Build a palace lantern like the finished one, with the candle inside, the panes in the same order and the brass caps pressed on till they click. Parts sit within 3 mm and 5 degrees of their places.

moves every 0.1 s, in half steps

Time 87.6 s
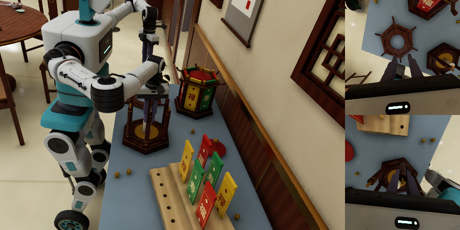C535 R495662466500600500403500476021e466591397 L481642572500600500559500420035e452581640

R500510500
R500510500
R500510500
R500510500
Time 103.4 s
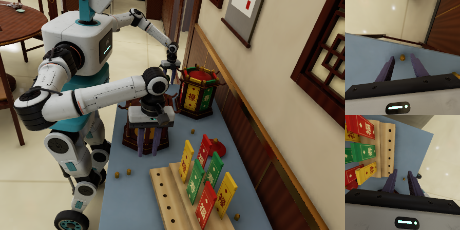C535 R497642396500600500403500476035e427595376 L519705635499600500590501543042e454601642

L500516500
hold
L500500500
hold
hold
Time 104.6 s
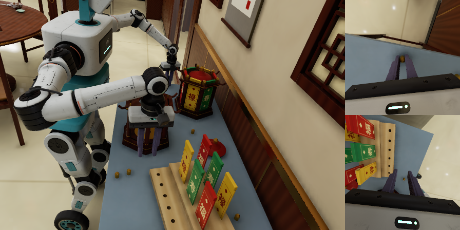C535 R497642396500600500403500476035e427595376 L519707635499600500590501543018e455602642

L498484497
L496452489
L490424476500498500500
L484410458
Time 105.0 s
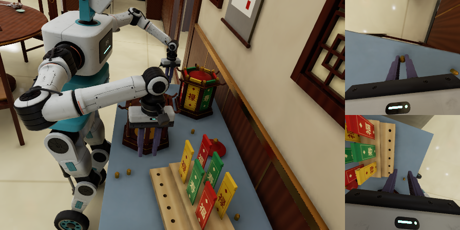C535 R497642396500600500403500476035e427595376 L518697633500600500590500543017e450600644

L478416441500496500500
L470436422499494503500e483482506
L464450409499494503500e494484501
L463452399498492501500e503488498
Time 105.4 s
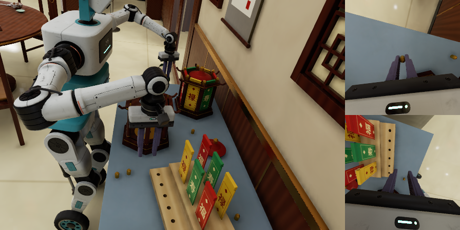C535 R497642396500600500403500476035e427595376 L512682616500600500588500547017e446596646

L461452395498490501500e509484495
Re500496500 L461452395498490501500e518484491
L461452395498490501500e528480485
L461452395498490501500
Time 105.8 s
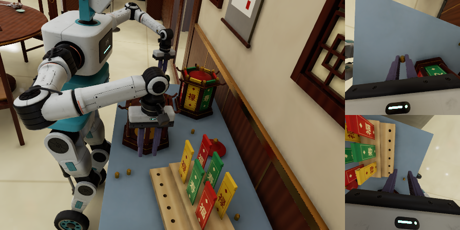C535 R497642396500600500403500476035e427595376 L504671594500600500585500553017e449592644

L461450395498490501500
L462450394498488501500
L462452394499488503500
L461452395498488501500e560452445
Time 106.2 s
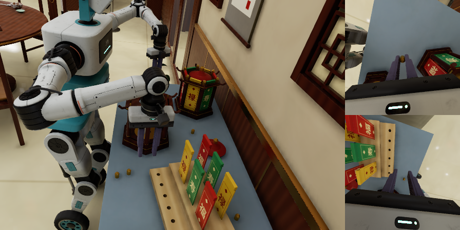C535 R497642396500600500403500476035e427595376 L496661571500600500580500560017e461585636

L461452395498488501500e558446437
L461450395498488501500e556444427
L462450394498490501500
L462450394498490501500
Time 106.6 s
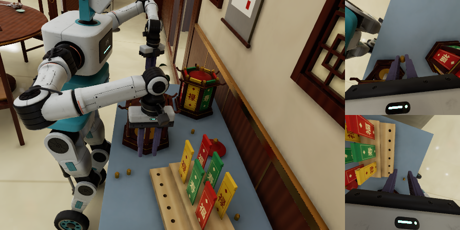C535 R497642396500600500403500476035e427595376 L488651551500600501575500566017e474572621

L461458393498488501500
L460466391497490499500
L459472389497490499500e526454391
L459474389498490501500e517458385
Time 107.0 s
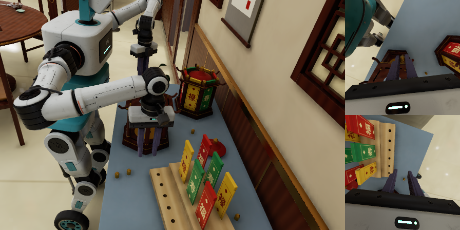C535 R497642396500600500403500476035e427594376 L479642524500600501569499572017e482562598

L462480394498492501500e510470392
L467492410498494501500
L477506434
L486522462
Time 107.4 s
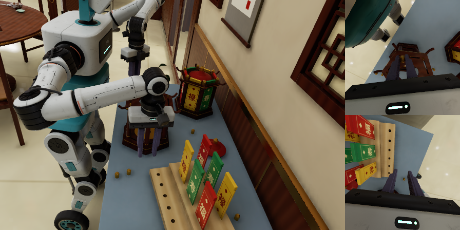C535 R497643395500600500403500476035e427595376 L472639506500600501566499575017e484557577

L496526481
L499514494
hold
hold
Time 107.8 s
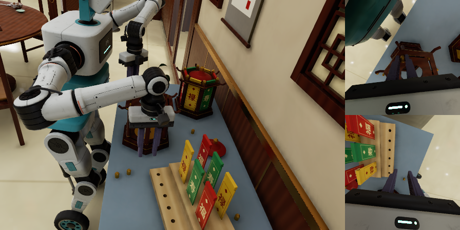C535 R497642396500600500403500476035e427595376 L471643502500600500566500575017e485559574

hold
L500510500
L500520500
L500522500
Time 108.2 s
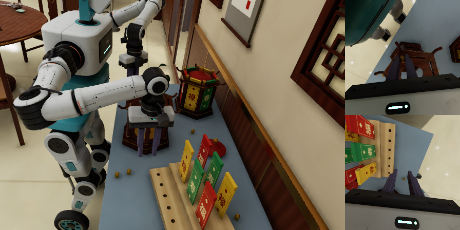C535 R497642396500600500403500476035e427595376 L471646502500600500566500575017e485560573

L500520500
L501522502
L500526500
L500528500
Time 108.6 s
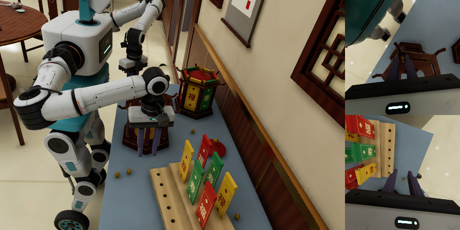C535 R497642396500600500403500476035e427595376 L471650502500600500566500575017e486561572

L500526500499500498500
L499526503
L500524504
L500512504
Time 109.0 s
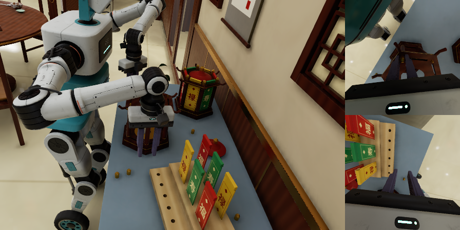C535 R497642396500600500403500476035e427595376 L471651502501600499566500576018e486562573

L499502503
L499500503
hold
hold
hold
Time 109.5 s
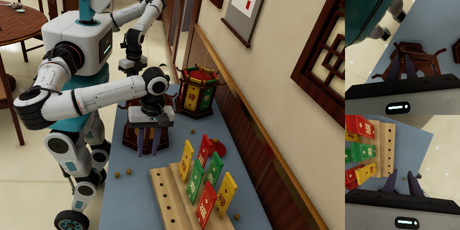C535 R497642396500600500403500476035e427595376 L471651502500600499566500575017e486562573

L500500500503500501517
hold
hold
L500500500500500500500
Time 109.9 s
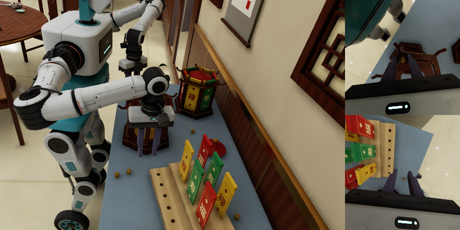C535 R497642396500600500403500476035e427595376 L471651502500600500566500575034e486562572

hold
hold
L500494500
L500466500
L501436502497500499500
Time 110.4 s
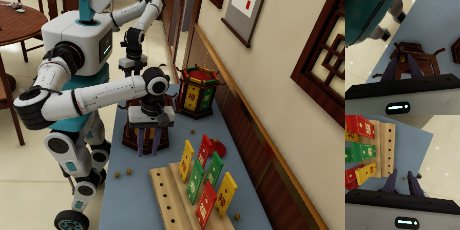C535 R497642396500600500403500476035e427595376 L471648502500600500566500575034e486561573

L505430516497494499500
L510442532501488502500
L516472551504482502500
L524502567504474502500e489498563
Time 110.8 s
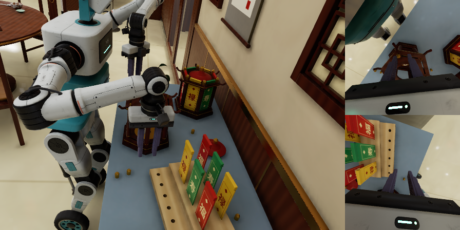C535 R497642396500600500403500476035e427595376 L473636509500600500559500581034e483557582

L527522580503464505500e487506575
L526528587503458505500
L526530587503456505500
L527530584504452507500
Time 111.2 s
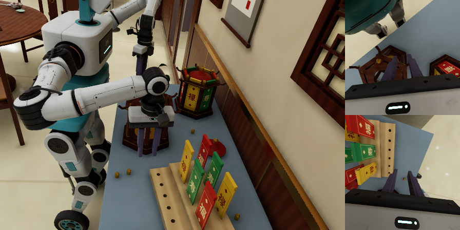C535 R497642396500600500403500476035e427595376 L478642527496600500532501595034e479560600

L526530582504450507500
L525530581501450506500
L525528576501448506500
L525528576502448508500
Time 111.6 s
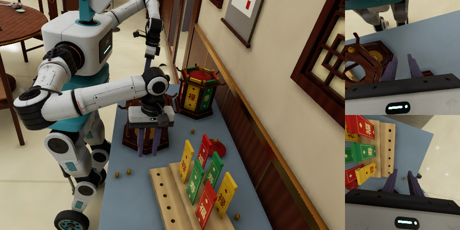C535 R497642396500600500403500476035e427595376 L483648543491600499499501600034e473566617

L525528573500448507500e461528563
L524526572500446507500
L524526572500444507500
L528526570499444505500
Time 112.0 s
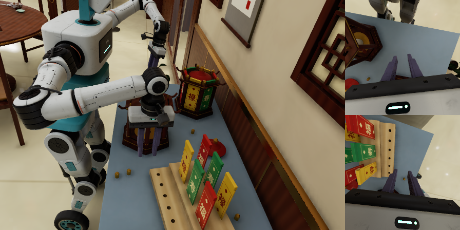C535 R497642396500600500403500476035e427594376 L489654561486599492454500589034e464574631

L528526567496444505500
L527526565496444505500e452552545
L532526565496444505500
L534524564494444506500
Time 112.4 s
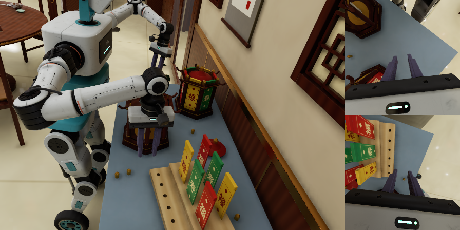C535 R497642396500600500403500476035e427595376 L495660575487598482421501561034e452584641

L535524563493444504500e456544528
L538526563495444503500
L542526563495444503500
L543524560494444501500
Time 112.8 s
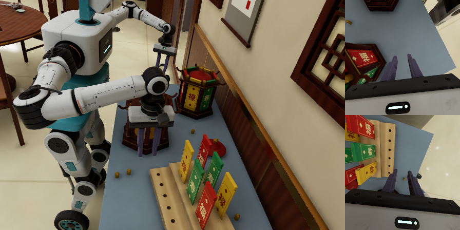C535 R497642396500600500403500476035e427594376 L502665588492596474404500527034e444592646

L545524559493444500500
L549526559493442500500
L554526559495444499500
L556524558493444497500
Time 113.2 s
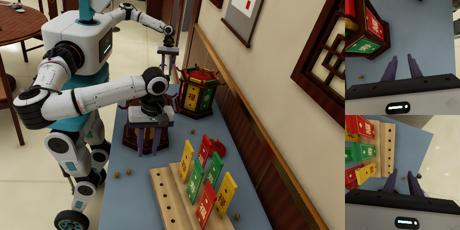C535 R497642396500600500403500476035e427594376 L514671603507594467402499479034e439596648

L559526556493444497500
L562526556495446496500
L565526554494446494500
L569526552494446494500
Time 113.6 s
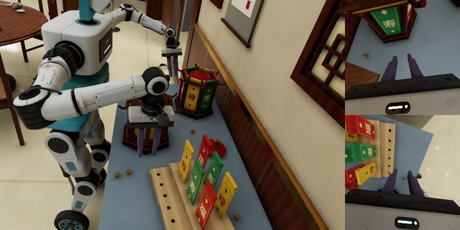C535 R497642396500600500403500476035e427594376 L527677615523592468419500441034e440597648

L574526549496448493500
L579528546496448493500
L581528542496450493500
L584528539499452494500
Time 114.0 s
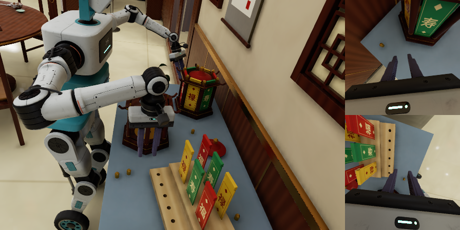C535 R497642396500600500403500476035e427594376 L544683626538590477448499414034e448597645

L589530533499454494500
L593532526499456494500
L594530521500458493500
L590530514500464493500
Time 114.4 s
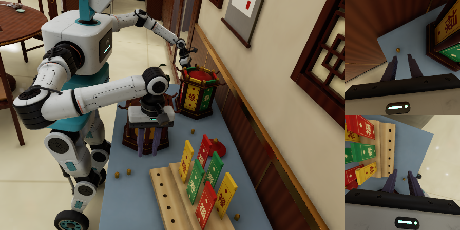C535 R497642396500600500403500476035e427594376 L564690632547588490480500402034e463600637

L566532505500476496500
L540532501501486497500
L521518499
L506506499
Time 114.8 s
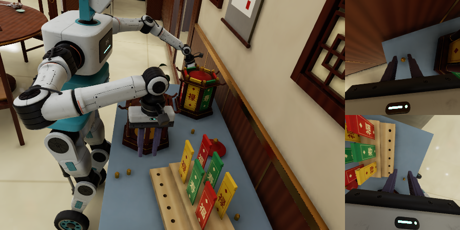C535 R497642396500600500403500476035e427594376 L574696633550587496492499400034e473605629

hold
hold
L500524500
L500546500
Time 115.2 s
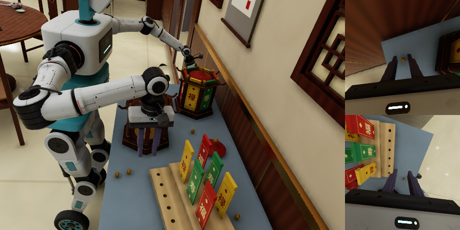C535 R497642396500600500403500476035e427594376 L574699633550587496492500400034e473606628

L500548500501500502500
L500532500
L501516497
hold
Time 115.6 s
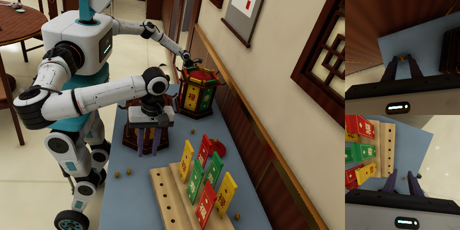C535 R497642396500600500403500476035e427594376 L574705633549587496492500400034e475611625

L500500500
hold
L500500500500500500466
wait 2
L500500500
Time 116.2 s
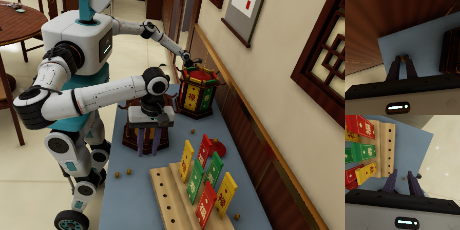C535 R497642396500600500403500476035e427594376 L574705633549587496492500400018e475612625

L498496501
L491472501500502500500
L480442502500506500500
L457422502500512500500
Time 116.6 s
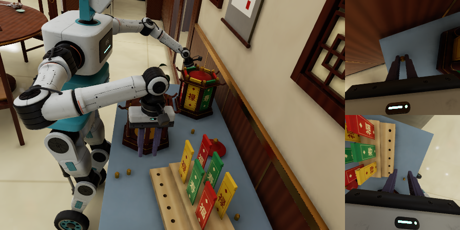C535 R497642396500600500403500476035e427594376 L573701633549587496491500400017e472606629

Re498500501 L435414497498518501500e429434561
L428410485498524501500e418448558
L430412472499526503500e419468548
L435412462501528502500e425476538
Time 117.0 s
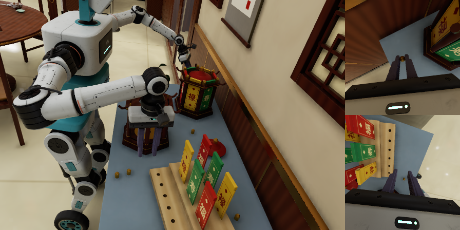C535 R497642396500600500403500476035e427594376 L558680630548587488475501403017e455595642

L441412452500532500500
L447412446498534501500
L453414442499534503500
L458416437499534503500
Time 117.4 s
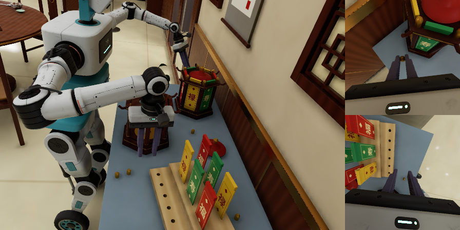C535 R497642396500600500403500476035e427594376 L546661619544587477452501412017e443593647

L463416434498536501500
L466418436498536501500
L469426437498536501500
L471444431500538500500
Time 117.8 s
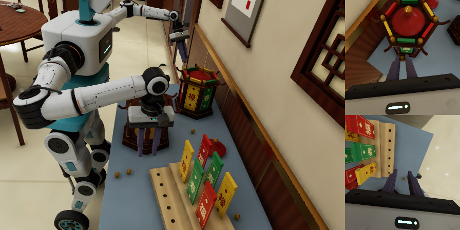C535 R497642396500600500403500476035e427594376 L539643605536587466431500428017e442591647

L473462428500540500500
L473480420500544500500e527474486
L472494414498550501500
L473498411498552501500
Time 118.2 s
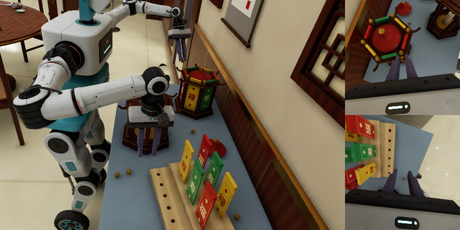C535 R497642396500600500403500476035e427594376 L533638587523587456411501455017e447586644

L473500411500552500500
L474498410500552500500
L477498411498552501500
L478498413498552501500
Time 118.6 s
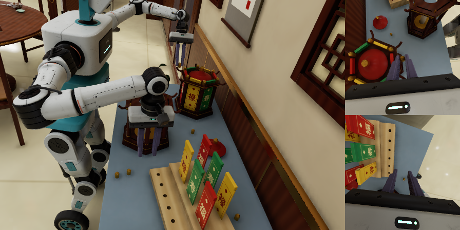C535 R497642396500600500403500476035e427594376 L527638568503587451400500493017e459583637

L478498413500552500500
L477498411500552500500
L477498411500550500500e561484435
L479498410499548498500e558486430
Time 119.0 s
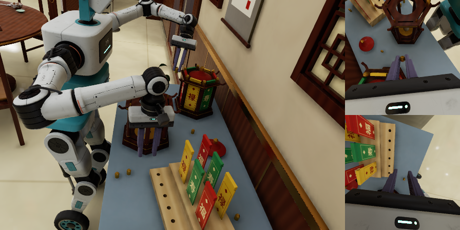C535 R497642396500600500403500476035e427594376 L522638548484587454405499532017e473580625

L479498410499548498500e557492424
L478498408500546500500e556494415
L478498406498544501500
L480498405500542500500
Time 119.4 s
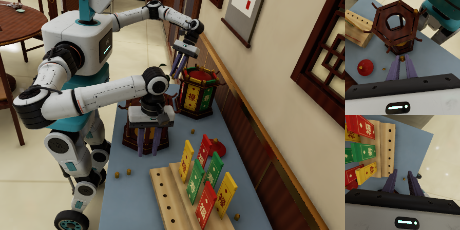C535 R497642396500600500403500476035e427594376 L518637528468587462423500564017e486578606

L480500405500538500500
L482502411499532498500
L483508424497524499500
L489520451499514498500
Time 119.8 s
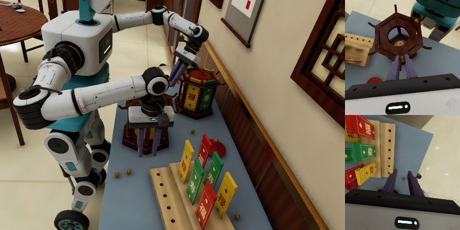C535 R497642395500600500403500476035e427594376 L514638509460587471441500581017e493580586

L496528474500506500500
L501520490
L501508497
hold
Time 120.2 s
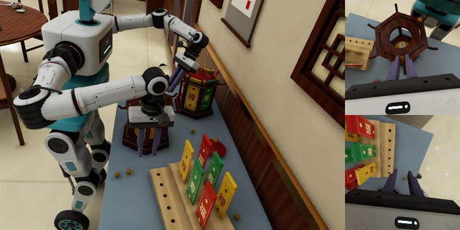C535 R497642396500600500403500476035e427594376 L513642505459587472444500583017e494582582

hold
L501510502500502500500
L500518500
L498522501
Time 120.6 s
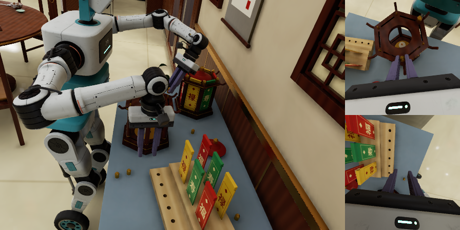C535 R497642396500600500403500476035e427594376 L513644505459587473444500583017e494583582

L498522501
L500524500
L499526498
L497526499
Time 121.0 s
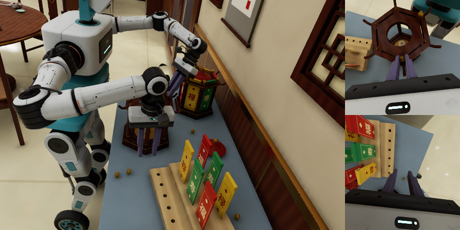C535 R497642396500600500403500476035e427594376 L513649505459587472444500583017e495585582

L497526499
L497528499
hold
L502516503
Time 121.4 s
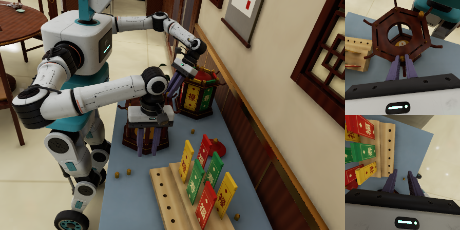C535 R496642396500600500403500476035e427594376 L513649504459586471444501583018e495586583

L503506505
L502504503
L499504503
L499504503502500499500
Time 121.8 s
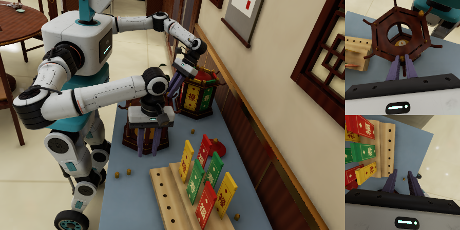C535 R497642396500600500403500476035e427594376 L513649505459587472444501583017e495586583

hold
L500500500500500500500
hold
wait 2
L500500500500500500519
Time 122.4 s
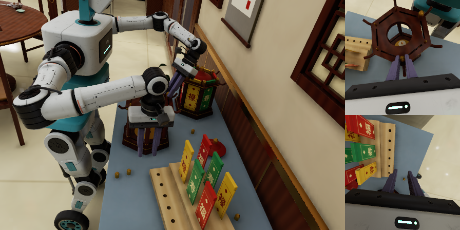C535 R497642396500600500403500476035e427594376 L513649505459587472444501583017e495585583

hold
hold
hold
L500498500
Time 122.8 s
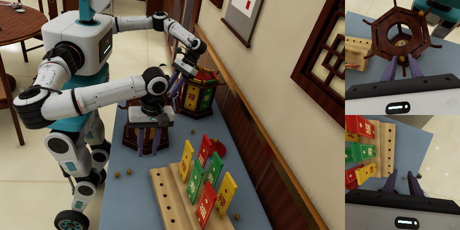C535 R497642396500600500403500476035e427594376 L513649505459587472444501583036e495585583

L500474500
L502440499
L511430496502494499500
L522438489502486499500
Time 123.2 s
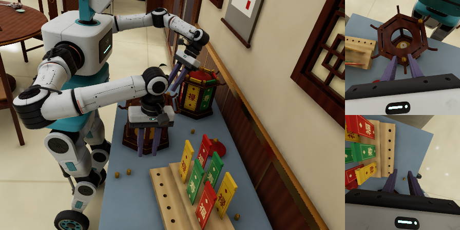C535 R497642396500600500403500476035e427594376 L514639504460587471443501582036e494581582

L535462484503478498500
L544488480504470495500
L550514479504462495500
L553532480506456494500
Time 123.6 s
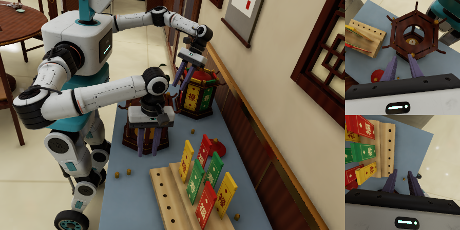C535 R497642396500600500403500476035e427594376 L525636500471589465423500564036e493578579

L555548479508452493500
L553554480509448495500
L555562486509446495500
L553570491507448496500
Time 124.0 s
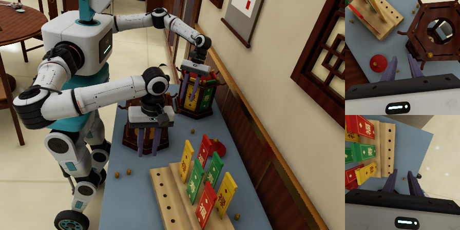C535 R497642396500600500403500476035e427594376 L537649496489592463405500530036e494580577

L552576497508450498500
L551578504508452498500
L549580512509452499500
L546580522509452499500
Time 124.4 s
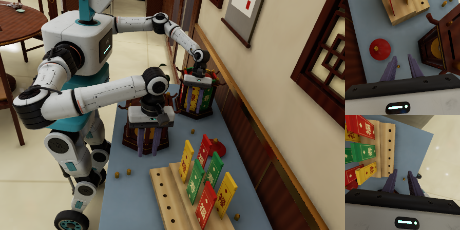C535 R497642396500600500403500476035e427594376 L547667498501595468400499493036e495585573

L539584530509456499500
L536586537507460500500
L528590539505464501500
L522592540505470501500
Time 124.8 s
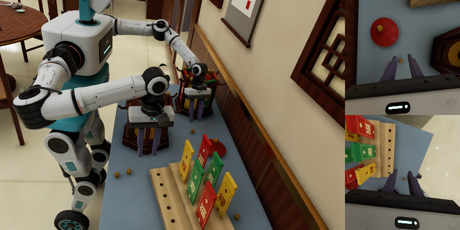C535 R497642396500600500403500476035e427594376 L554686506509596474406499465036e496593571

L514578531504480500500
L509556523502488499500
L505530513502494499500
L503512505
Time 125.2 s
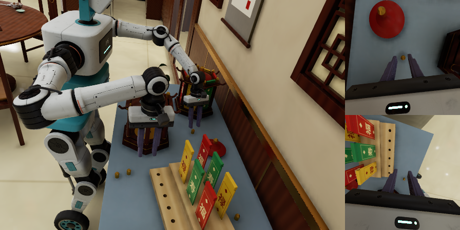C535 R497642396500600500403500476035e427594376 L556696510511597477410500457036e497600571

hold
hold
L497522499500498500500
L497544499
